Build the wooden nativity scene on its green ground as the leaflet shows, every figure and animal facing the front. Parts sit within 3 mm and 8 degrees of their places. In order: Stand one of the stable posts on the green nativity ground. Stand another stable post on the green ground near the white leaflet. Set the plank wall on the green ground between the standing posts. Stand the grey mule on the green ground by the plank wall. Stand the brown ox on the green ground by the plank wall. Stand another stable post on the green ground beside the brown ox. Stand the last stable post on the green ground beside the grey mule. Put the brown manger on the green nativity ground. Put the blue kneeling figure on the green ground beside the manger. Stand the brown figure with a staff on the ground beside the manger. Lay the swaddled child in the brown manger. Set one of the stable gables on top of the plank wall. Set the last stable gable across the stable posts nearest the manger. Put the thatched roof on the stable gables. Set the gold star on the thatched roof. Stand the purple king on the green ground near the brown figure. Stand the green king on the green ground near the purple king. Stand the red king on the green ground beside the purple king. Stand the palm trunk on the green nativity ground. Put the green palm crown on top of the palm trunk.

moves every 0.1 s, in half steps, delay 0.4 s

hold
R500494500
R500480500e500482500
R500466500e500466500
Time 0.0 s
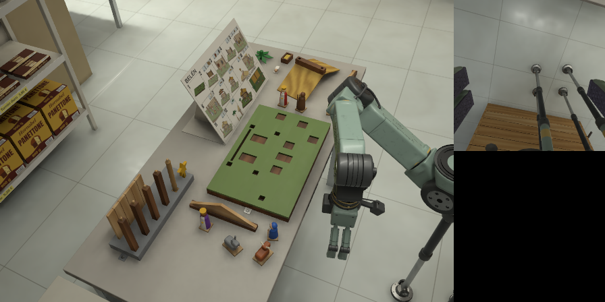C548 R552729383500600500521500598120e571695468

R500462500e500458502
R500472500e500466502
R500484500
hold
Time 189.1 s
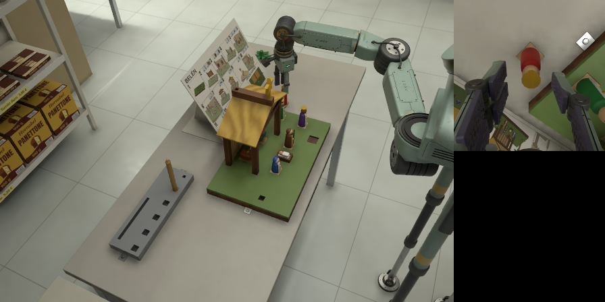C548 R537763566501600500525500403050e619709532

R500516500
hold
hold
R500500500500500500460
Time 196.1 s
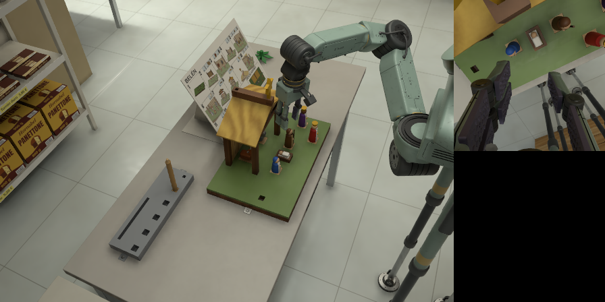C548 R529723480495600504580502560042e611687522

R380500456506482502500e396500438
R378504460506482504500
R379510466506480504500
R377514468506480502500
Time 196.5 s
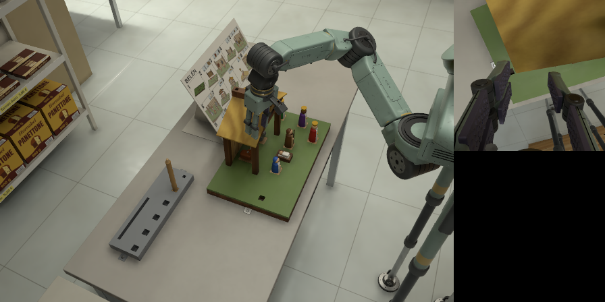C548 R505719468493600505571501571042e583687515

R375520472504480504500
R377528478504480506500
R385534486502480508500
R406536491502482508500
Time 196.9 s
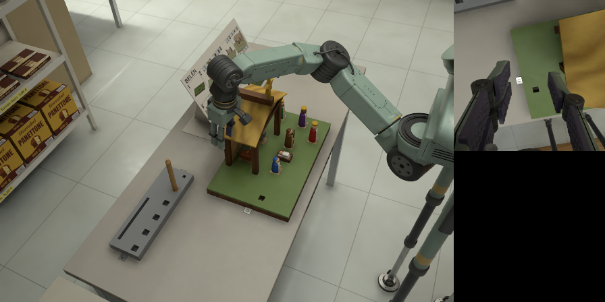C548 R479719459491599508560499580042e561687500

R432534498502486508500
R464522503
R486510505500498504500
hold
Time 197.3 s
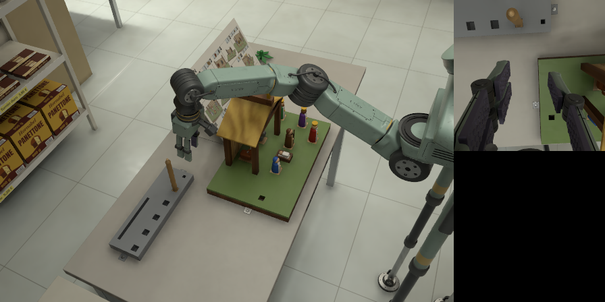C548 R454724455488599508548499588042e544693481

hold
R492498504
R482500509
R474520511
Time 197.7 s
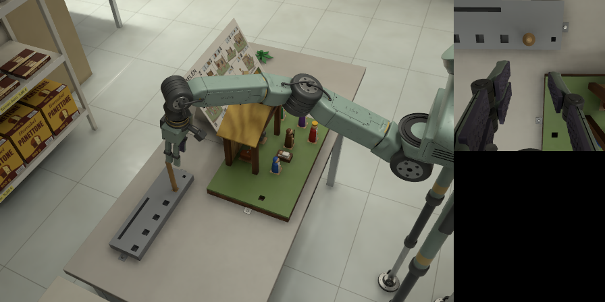C548 R448728454485599507544500590042e539696475

R470546513
R469568515
R471578515
R478574511
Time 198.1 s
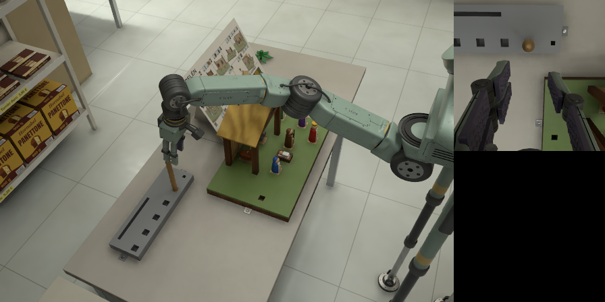C548 R446728456484598507544500590042e538696473

R486558507
R492544504
R494536502
R496528502
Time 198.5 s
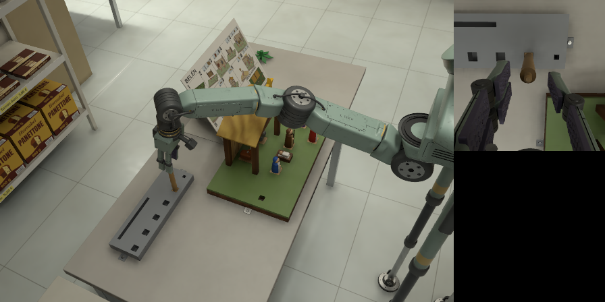C548 R439743459485599507544500590042e535703471

R498524500
R500514500
hold
hold
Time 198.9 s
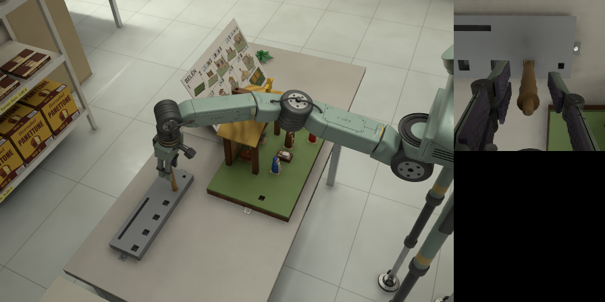C548 R437751460484598508544500590042e534709473

R500500500500500500460
R500500500500500500460
R500500500500500500460
R500500500500500500462
hold
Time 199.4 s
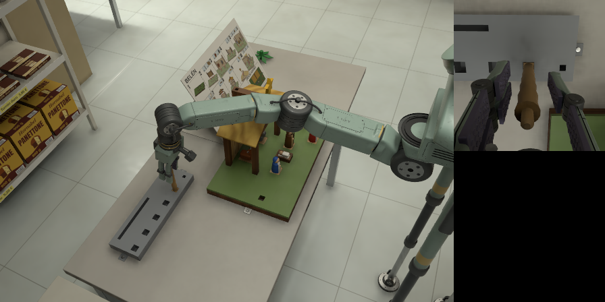C548 R437755460484598508544500590042e534710474

hold
hold
hold
hold
